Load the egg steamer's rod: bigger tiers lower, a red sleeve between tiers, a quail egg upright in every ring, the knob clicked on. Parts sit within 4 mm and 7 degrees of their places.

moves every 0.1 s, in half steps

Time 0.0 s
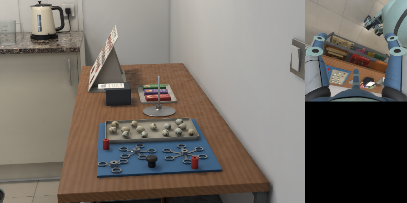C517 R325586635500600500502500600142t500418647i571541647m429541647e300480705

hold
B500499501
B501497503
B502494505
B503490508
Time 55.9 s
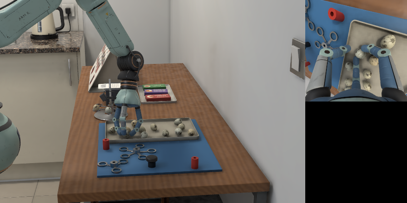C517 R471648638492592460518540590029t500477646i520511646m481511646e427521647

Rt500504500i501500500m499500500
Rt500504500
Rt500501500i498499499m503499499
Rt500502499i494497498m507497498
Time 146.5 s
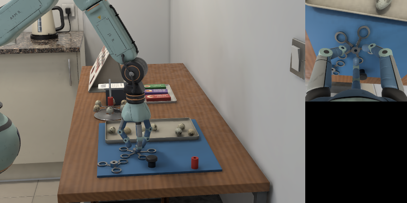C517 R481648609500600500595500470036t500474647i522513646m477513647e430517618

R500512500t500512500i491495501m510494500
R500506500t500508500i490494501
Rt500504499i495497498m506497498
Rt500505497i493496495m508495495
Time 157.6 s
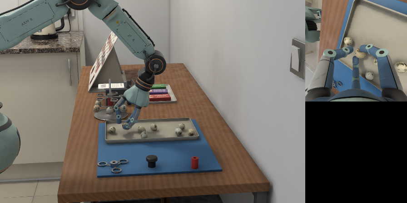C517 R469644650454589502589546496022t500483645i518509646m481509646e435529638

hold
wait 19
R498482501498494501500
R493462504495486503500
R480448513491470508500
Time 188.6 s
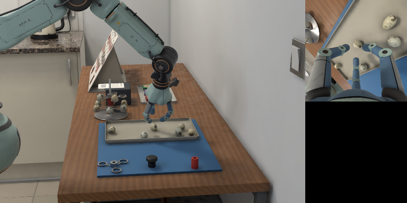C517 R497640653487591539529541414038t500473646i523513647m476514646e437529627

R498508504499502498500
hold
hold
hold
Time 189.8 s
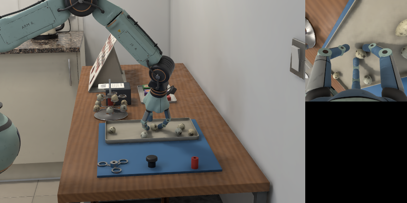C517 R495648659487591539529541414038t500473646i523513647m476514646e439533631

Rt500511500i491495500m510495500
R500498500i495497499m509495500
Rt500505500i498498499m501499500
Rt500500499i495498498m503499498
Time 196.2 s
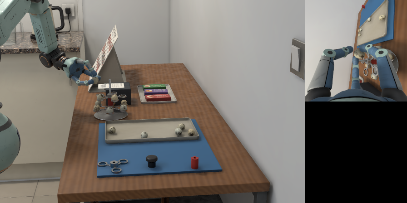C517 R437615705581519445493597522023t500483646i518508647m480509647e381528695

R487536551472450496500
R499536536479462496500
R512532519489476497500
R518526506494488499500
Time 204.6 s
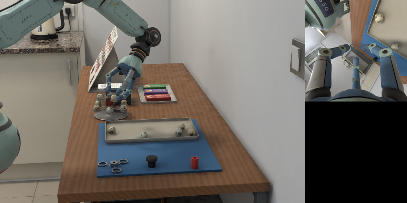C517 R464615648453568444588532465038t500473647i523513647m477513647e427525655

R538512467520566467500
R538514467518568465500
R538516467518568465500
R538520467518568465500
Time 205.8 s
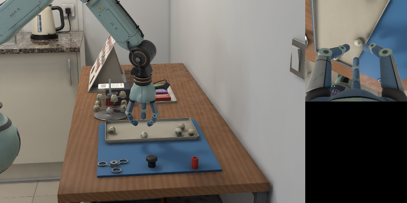C517 R486637634500597523491523403038t500473647i523513647m477513647e427513624

R502534503504516491500
R499520503
hold
R498500501500500500500
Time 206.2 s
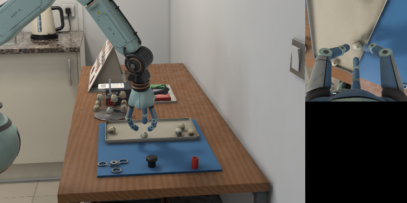C517 R487640635503597524487524404038t500473647i523513647m477513647e428514624

hold
hold
hold
R502512511
R504522521
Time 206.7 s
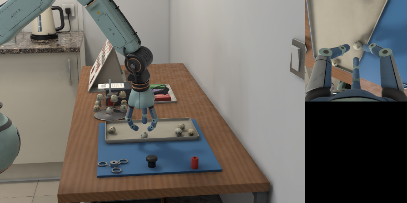C517 R487641636503597524487524404038t500473647i523513647m477513647e428515624

R505526523
R503526517
R501524509
R499520503
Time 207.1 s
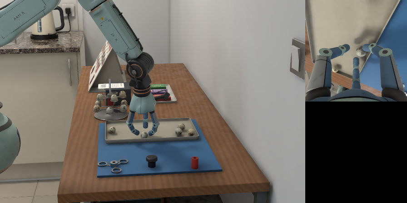C517 R487646639503597524487524404038t500473647i523513647m477513647e431519626

R500512500
R500504500t500506500i495497500m505497500
Rt500502499i498499499m502499499
R500498500t500504498i495497498m505497498
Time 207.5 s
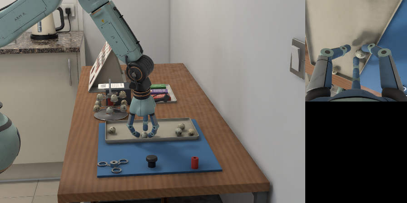C517 R487649640503597524487524404031t500477647i521512647m479512647e432520626

Rt500505500i496498500m504498500
Rt500503501m503498501
Rt500503501i502501501m498501501
Rt500500499i499500500m501500500
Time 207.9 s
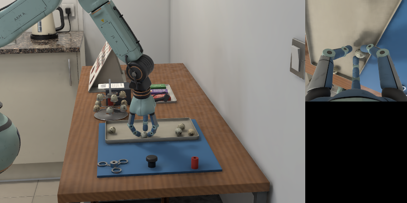C517 R487648640503597524487524404026t500480647i519510647m481510647e432519626

Rt500503499i495498498m505498498
R500500500t500502499
R500492500
R500484500
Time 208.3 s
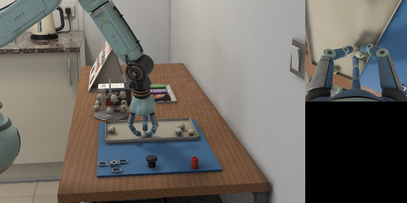C517 R487648640503597524487524404023t500483646i518509646m481510646e431519626

R500482500
R500486500
R500492500
hold
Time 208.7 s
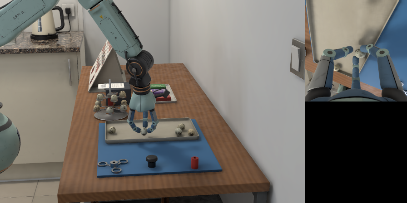C517 R487645640504597524487524404023t500483645i518509646m481509646e430517626

hold
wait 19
R498484501498492501500
R497468502498484504500
R488460507494472506500
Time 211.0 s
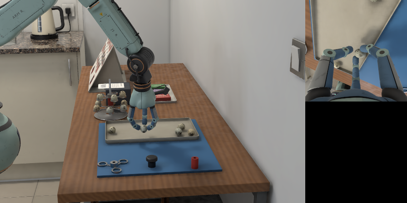C517 R487641640501597523493523403023t500483645i518509646m481509646e429516626

R480458513494456509500
R469456519490442511500
R458460523490432514500
R455466530490428514500
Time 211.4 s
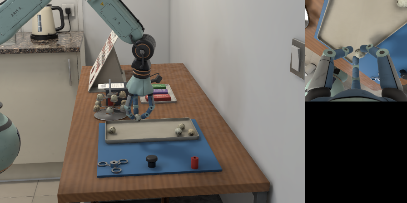C517 R480632643486598514531518407023t500483645i518509646m481509646e425512630

R454472533488426515500
R454478533487426517500
R457480533487426517500
R458482535489426516500
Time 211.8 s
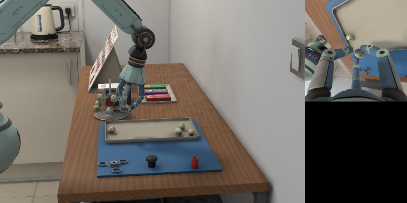C517 R470627650472596493575516435023t500483645i518509646m481509646e422511639

R457484536487426517500
R459486537485426518500
R461488536485428518500
R462490537485428518500
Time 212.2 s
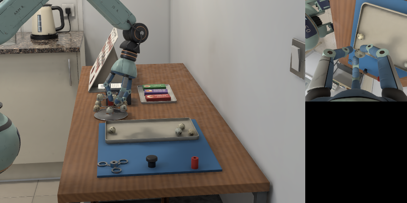C517 R461623657471590467595524482023t500483645i518509646m481509646e418512650

R460490539484428519500
R461492540481428519500
R463494539481428519500
R464494541481430519500
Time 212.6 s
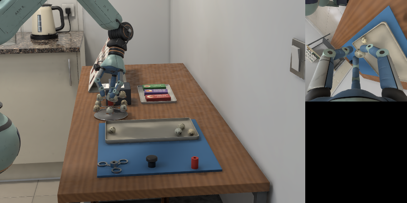C517 R454621665484580443587539530023t500483645i518509646m481509646e412513661

R464494541478430518500
R465494543477430516500
R463496544474430516500
R465496545473430514500
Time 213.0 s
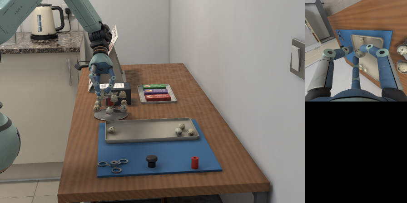C517 R447619674509568428555557561023t500483645i518509646m481509646e403514672

R467498546471430513500
R468498548470432512500
R468498550469432510500
R469498552468432508500
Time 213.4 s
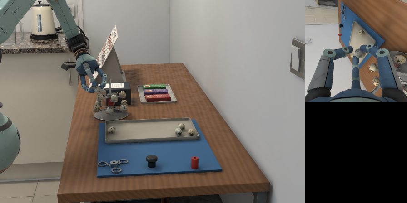C517 R441618685542554427515575564023t500483645i518509646m481509646e392516682

R473500555465432505500
R475502558466432502500
R478504563465434500500
R482508565466436498500
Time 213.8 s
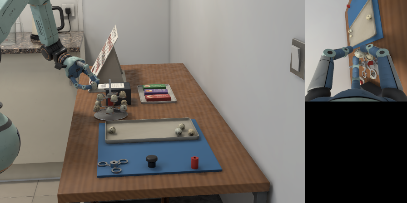C517 R437618697571540442487588545023t500483645i518509646m481509646e381519690

R490510565468442494500
R499514552475454494500
R508516540482464494500
R515520521488478496500
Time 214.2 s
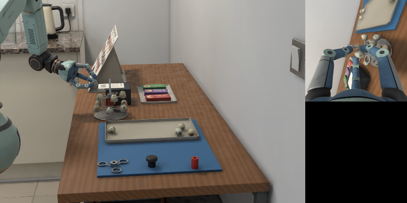C517 R437620711591526469478596516023t500483645i518509646m481509646e377525695

R518520506494490499500
R512512500
R504504500
hold
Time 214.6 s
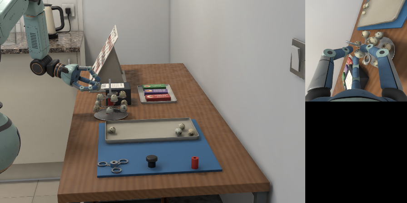C517 R439623712593525472478597512023t500483645i518509646m481509646e378527696

hold
hold
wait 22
R504510507499504498500
R507518515499506498500
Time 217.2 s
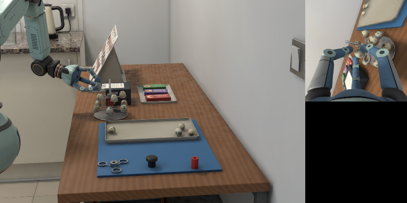C517 R440624713592524470479597512023t500483645i518509646m481509646e379529697

R507522519500508500500
R506522517500508500500
R504520510
R502518503
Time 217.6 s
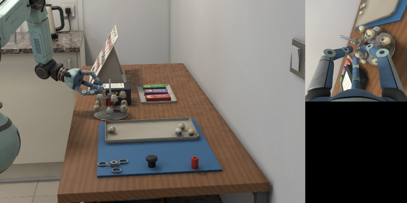C517 R441629716591524466479597513023t500483645i518509646m481509646e380535700

R501516502
R500514500
hold
R500502500
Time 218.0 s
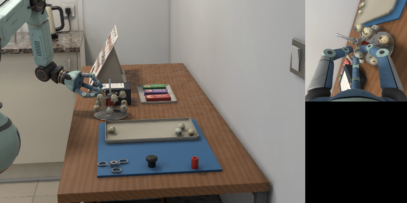C517 R441631716591524467479597513023t500483645i518509646m481509646e380537701

Rt500497500i499501499m502501499
Rt500492501i504504500m497503500
Rt500489501i507505500m494505500
Ri507505501m494505501
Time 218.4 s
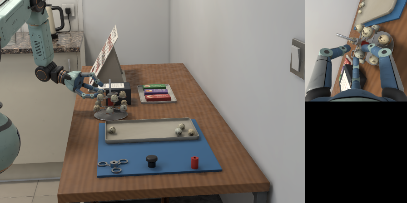C517 R441631716591524467479597513036t500474646i522513646m478512646e380537701

Ri504503500
Ri502501500
hold
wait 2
R498500501495500491500
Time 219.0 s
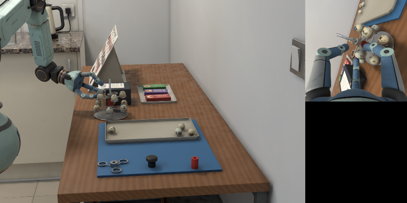C517 R441631716591523467480597513042t500471646i525514646m475515647e380537701

R498500501488500484500
R498502504486500481500
R499500503487500482500
R500500500493498488500
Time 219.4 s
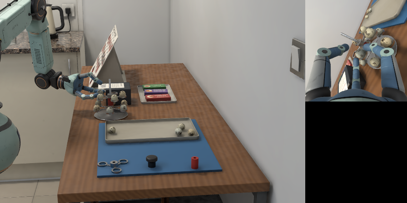C517 R441631716593508465492600503042t500471646i525514646m475515647e379545704

R499500498497498495500t500506500i496498500m506496499
Rt500512500i490495500m511493499
R500498500t500512500
Rt500505500i492496500m504498500
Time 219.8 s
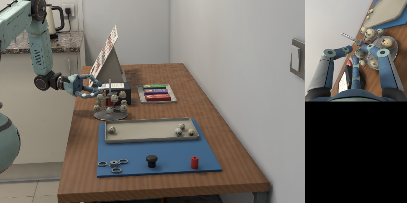C517 R440630716594507466493600503024t500483647i519511647m482509647e379546704

Rt500500499i498499499m502500499
Rt500500499i497499498m505499498
Rt500501499
hold
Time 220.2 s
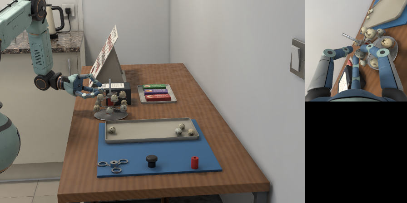C517 R441630716594507466493600503023t500483646i519510646m482509647e379546704

R500498500m504499498
R500488500
R501478497502500503500
R498472489505498511500
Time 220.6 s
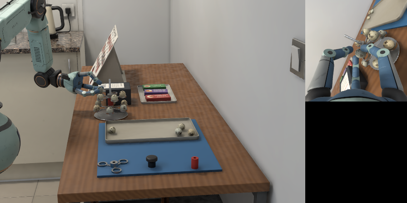C517 R441627716594509466491600504023t500483645i520510646m483508646e379543703

R498470482509496518500
R498476482510496520500
R498484485508496516500
R498492492
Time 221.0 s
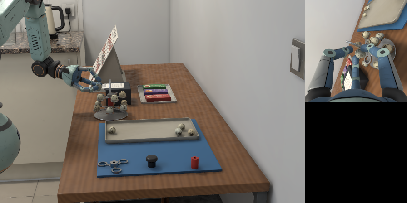C517 R440623713593522470480597509023t500483645i520510646m483508646e379530697

R499496498501500502500
hold
hold
hold
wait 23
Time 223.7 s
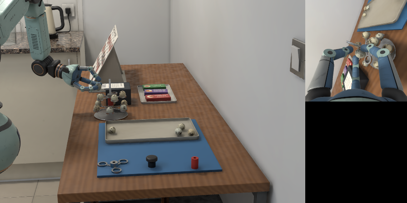C517 R440623712593523470479597509023t500483645i520510646m483508646e379529697

R502514511496500500500
R505526520491500501500
R504528518
R503524512496498500500
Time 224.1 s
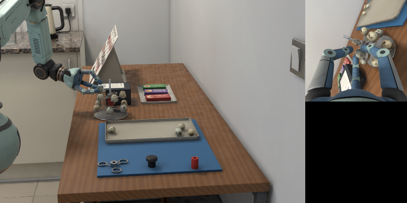C517 R441627715592522469478597505023t500483645i520510646m483508646e379534699

R501522506
R500520500
hold
R500502500
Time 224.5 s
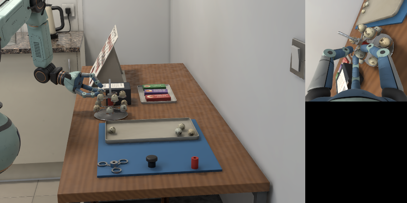C517 R441631716593522469478598504023t500483645i520510646m483508646e379538701

R500500500t500497500i498500499m501501499
Rt500492501i502503500m496504500
Rt500489501i505504500m493506500
Rt500491501i506504501m493505501
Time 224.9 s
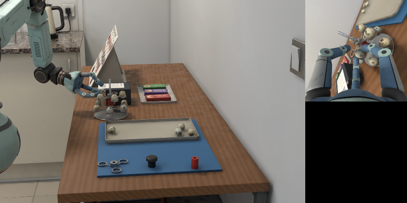C517 R441631716593522469478598504035t500474646i522513646m478512646e379538701

Ri504503500
hold
hold
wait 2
R505502492500498500500
